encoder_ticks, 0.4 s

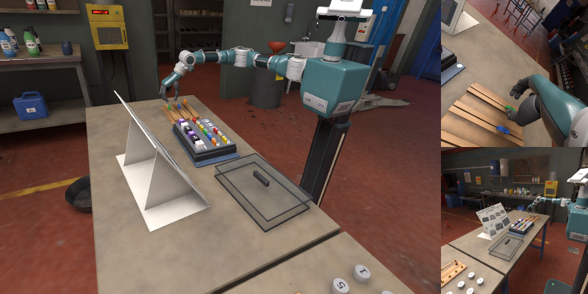R joints 87 73 -85 75 87 -55 3, 605 -480 86, -1 1 -100, 100 0 -1, 30, tips 15 24 124, 24 69 125, 7 69 125, -10 40 66, -21 39 60. Torso joints 637. Base. Camera 939 694 545, -41 -74 -53, -89 46 5
3035,2876,1084,2901,3040,1419,2079,30,15,24,124,24,69,125,7,69,125,-10,40,66,-21,39,60,637,0,0,2048

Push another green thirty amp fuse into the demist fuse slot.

2999,2862,1090,2833,3071,1454,2012,30,15,24,124,24,69,125,7,69,125,-10,40,66,-21,39,60,637,0,0,2048
